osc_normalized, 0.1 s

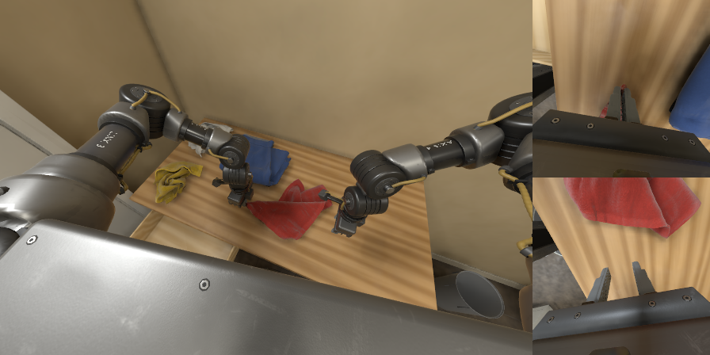R 370 -178 945, 7 -1 -100, 98 -18 7, 39. L 415 172 872, 0 0 -100, 99 -17 0, 4. Base. Head 12 56. Camera 119 14 1533, 55 12 -83, 21 -98 0

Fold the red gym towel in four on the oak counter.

[-0.009, 0.055, -0.043, 0.007, 0.002, -0.028, 0.29, 0.000, 0.000, 0.000, 0.000, 0.000, 0.000, 1.00, 0.000, 0.000, 0.000, 0.000, 0.000]
